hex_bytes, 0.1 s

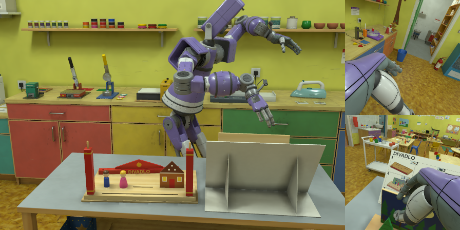R 427 452 1498, 42 89 -15, -8 -12 -99, 23, tips 15 28 124, 24 66 125, 6 66 125, -10 41 66. L 689 191 2086, 32 65 -68, -91 0 -42, 96, tips 15 12 123, 21 -106 124, 4 -106 125, -13 -107 122. Base. Camera 704, 0 27 96, 100 0 0

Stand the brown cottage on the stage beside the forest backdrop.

7E88027E37DE81E7F2BEE800800800800800800800800800800800800800800800800800800000800800800800800800800800800800800800800800800
